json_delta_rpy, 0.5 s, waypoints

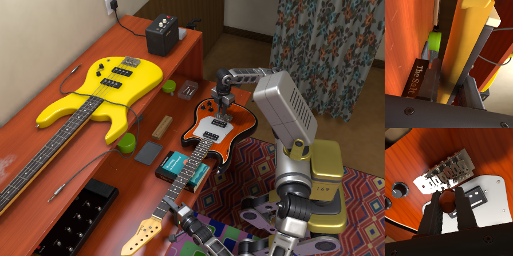R 345 -375 102, 2 5 -100, -80 60 2, 17. L 518 145 85, 78 -63 -1, -3 -5 100, 22. Base. Camera 263 916 1368, 12 -67 -73, -99 -15 -3

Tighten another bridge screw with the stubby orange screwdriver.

{"right": {"position": {"x": -0.2, "y": -0.2, "z": -0.7}, "rotation": {"roll": -2.3, "pitch": -2.1, "yaw": 68.3}, "grip": 0.09}, "left": {"position": {"x": 0.0, "y": 0.3, "z": -4.0}, "rotation": {"roll": -0.2, "pitch": 0.2, "yaw": 0.0}, "grip": 0.00}, "base": {"forward": -0.2, "left": -0.1, "turn_left": 0.0}}
